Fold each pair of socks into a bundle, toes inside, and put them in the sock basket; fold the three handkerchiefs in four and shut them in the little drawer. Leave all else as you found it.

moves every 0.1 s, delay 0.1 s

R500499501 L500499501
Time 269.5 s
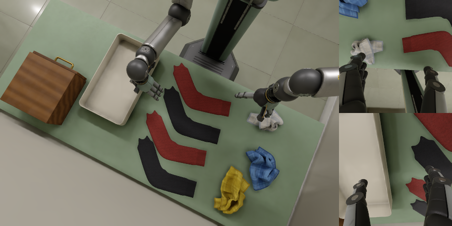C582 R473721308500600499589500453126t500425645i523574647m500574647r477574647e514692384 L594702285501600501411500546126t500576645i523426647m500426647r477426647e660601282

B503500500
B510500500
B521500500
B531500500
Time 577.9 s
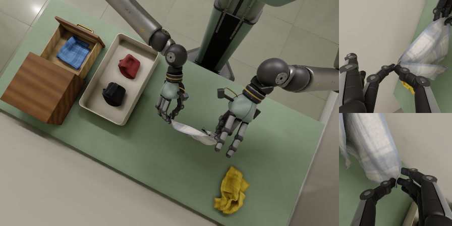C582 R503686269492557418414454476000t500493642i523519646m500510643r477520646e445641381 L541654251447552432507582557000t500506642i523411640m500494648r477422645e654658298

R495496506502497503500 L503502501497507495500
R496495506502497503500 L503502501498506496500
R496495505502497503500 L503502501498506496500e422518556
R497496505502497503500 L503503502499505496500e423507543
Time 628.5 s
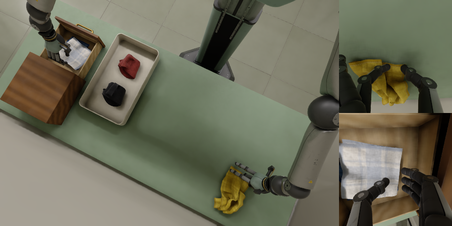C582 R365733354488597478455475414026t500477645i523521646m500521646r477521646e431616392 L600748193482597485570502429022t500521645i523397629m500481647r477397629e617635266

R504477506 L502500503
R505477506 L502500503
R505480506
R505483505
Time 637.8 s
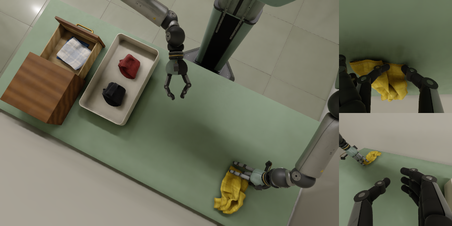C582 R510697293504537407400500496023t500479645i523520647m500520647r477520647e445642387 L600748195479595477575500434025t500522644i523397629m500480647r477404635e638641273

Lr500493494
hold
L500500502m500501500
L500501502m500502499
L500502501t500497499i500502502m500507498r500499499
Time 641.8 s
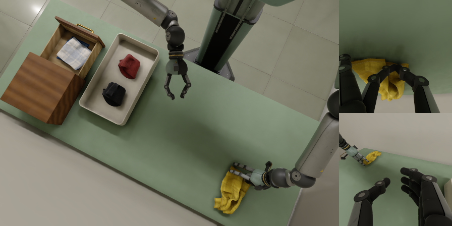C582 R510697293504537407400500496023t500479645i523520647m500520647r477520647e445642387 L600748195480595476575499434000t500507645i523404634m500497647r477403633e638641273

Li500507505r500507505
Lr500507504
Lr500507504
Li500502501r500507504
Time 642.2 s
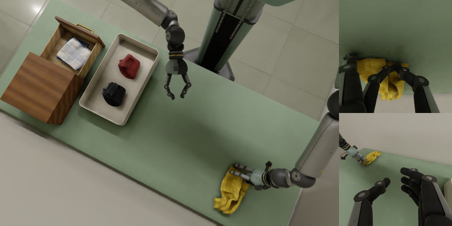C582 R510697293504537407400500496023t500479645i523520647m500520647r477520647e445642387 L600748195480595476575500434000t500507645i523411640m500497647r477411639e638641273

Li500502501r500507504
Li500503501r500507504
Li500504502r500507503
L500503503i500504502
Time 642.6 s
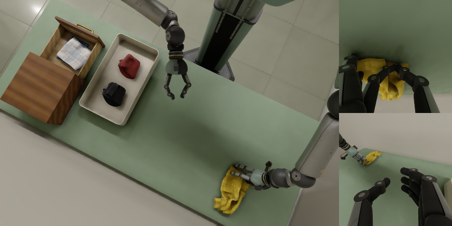C582 R510697293504537407400500496023t500479645i523520647m500520647r477520647e445642387 L600748195480595476575500434000t500507645i523414641m500497647r477419644e638641273

L500499503i500505503
L500495503
L500492502501501499500
L501492501503501499500
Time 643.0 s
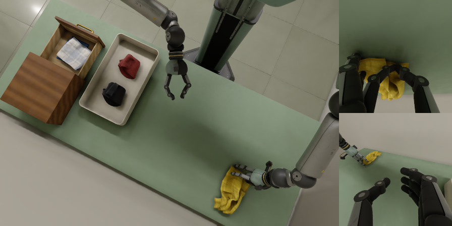C582 R510697293504537407400500496023t500479645i523520647m500520647r477520647e445642387 L600747195480595477575500434000t500507645i523419644m500497648r477423645e639641273

hold
L499497501
hold
Lt500499500i500498498m500499499r500496498
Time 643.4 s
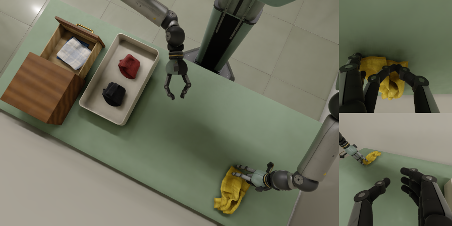C582 R510697293504537407400500496023t500479645i523520647m500520647r477520647e445642387 L600746195480596479574501433000t500507645i523420645m500497648r477423645e637640272

Li500491495r500490495
L502498500501500500500t500501500i500490494m500498499r500489495
L503496499502501499500t500508500i500487492m500493499r500488494
L502496498503501499500t500514499i500488492m500487499r500487491
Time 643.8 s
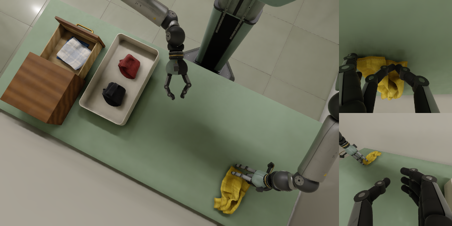C582 R511697293504537407400500496023t500479645i523520647m500520647r477520647e445642387 L601745195480596481574502433000t500508646i523411640m500493648r477413640e637640271

L502497499503501499500t500514499i500489491m500486499r500487490
Li500493494r500490492
L501498501
Lt500503500
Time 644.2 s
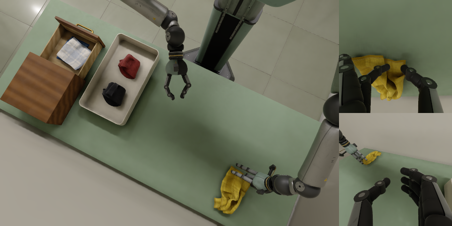C582 R510697293504537407400500496023t500479645i523520647m500520647r477520647e445642387 L601745194481597484573503432024t500522645i523402633m500479646r477399630e631637269

Li500496496
hold
hold
L500501503i500498498
L500504504
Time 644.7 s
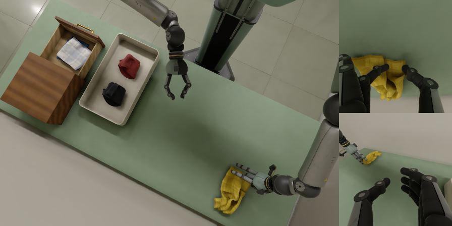C582 R511697293504537407400500496023t500479645i523520647m500520647r477520647e445642387 L602745194481597484573503432028t500523645i523402633m500478646r477398629e630637268

L500506504
L500505503i500495496
L501504503
L500504504i500496496
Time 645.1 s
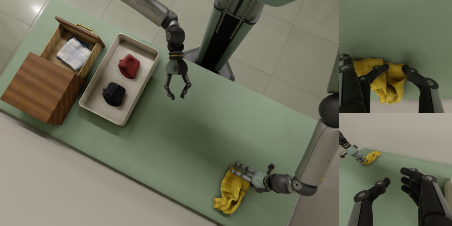C582 R511697293504537407400500496023t500479645i523520647m500520647r477520647e445642387 L602748195481597484573503432028t500524645i523401633m500478646r477398629e628638269

Li500497497
Li500497497
Lt500500501
hold
Li500497497m500501500
Lt500497500m500505500
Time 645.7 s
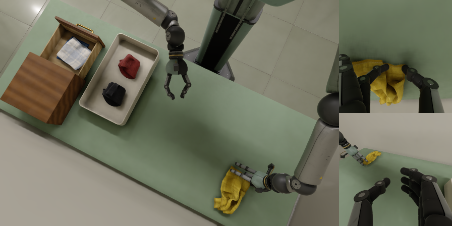C582 R511697293504537407400500496023t500479645i523520647m500520647r477520647e445642387 L602748194482597483574502432027t500523644i523400631m500478646r477398629e627638269

Lt500493500m500508500
Lt500490500m500510500
Lt500495499i500497497m500507498
Lt500484494i500500499m500523489r500505504
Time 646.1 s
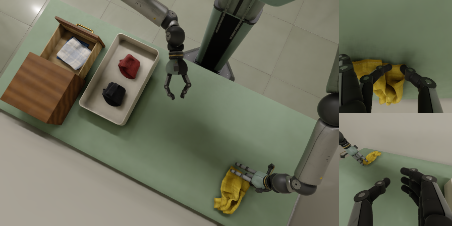C582 R511697293504537407400500496023t500479645i523520647m500520647r477520647e445642387 L602748194482597483574502432014t500518645i523401632m500486647r477398629e627638269

Lt500476488i500503502m500534479r500506505
L500501504t500476488i500505504m500532480r500506505
Li500504503m500525484r500506505
Lt500480490i500503502r500507505
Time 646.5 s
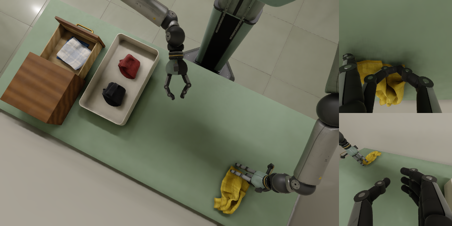C582 R510697293504537407400500496023t500479645i523520647m500520647r477520647e445642387 L602749195482597484573502432000t500510642i523408638m500499641r477404634e626638269

Li500502501r500507505
Lr500507504
Lt500481491i500499499m500524485r500507504
Lt500482491m500523486r500507504
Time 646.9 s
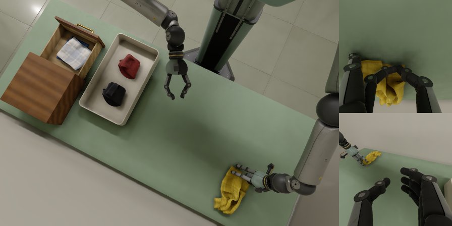C582 R511697293504537407400500496023t500479645i523520647m500520647r477520647e445642387 L602749195482597484573503432000t500509642i523414642m500498641r477412640e626638269

Lt500483492m500522487r500507504
Lt500484493m500521488r500506503
Lt500486493m500520489
Lt500487494m500518490r500503501
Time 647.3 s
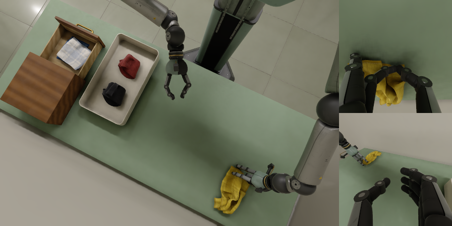C582 R511697293504537407400500496023t500479645i523520647m500520647r477520647e445642387 L602748195482597484573503432000t500509642i523416643m500498642r477420644e626638269

Lt500488495m500516492r500502501
Lt500489496m500514493
Lt500490496m500513494
Lt500492497m500510496
L500497503t500494498m500509497
L500492503t500495498m500507497
L500489502t500496499m500504499r500501500
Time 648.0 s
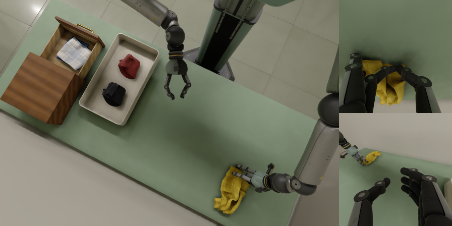C582 R510698293504537407400500496023t500479645i523520647m500520647r477520647e445642387 L602748195482597484573503432000t500510644i523416643m500497644r477422645e627638269

L500488502t500502501i500485489m500493503r500481489
L500492502i500484488r500481489
Lm500494502r500484490
L500498502r500491493
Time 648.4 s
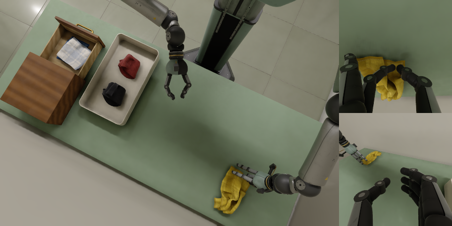C582 R511697293504537407400500496023t500479645i523520647m500520647r477520647e445642387 L602745195481597484573503432002t500511644i523407637m500492646r477406637e633638269

Li500494495r500493494
Li500495496
Lr500497497
L500498502r500497497
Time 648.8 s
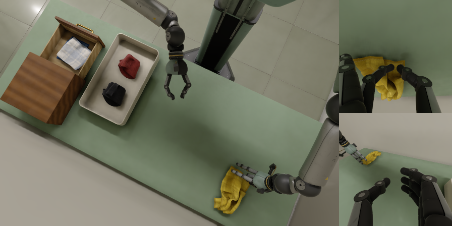C582 R511697293504537407400500496023t500479645i523520647m500520647r477520647e445642387 L602744195481597484573503432004t500512645i523403634m500490646r477400631e633638269

R500499501e498503498 Li500496496e502504500
R500498501e497506499 Li500496496e507508500
Re496508500 Le509509500
Re496509500 Li500497498e510510499
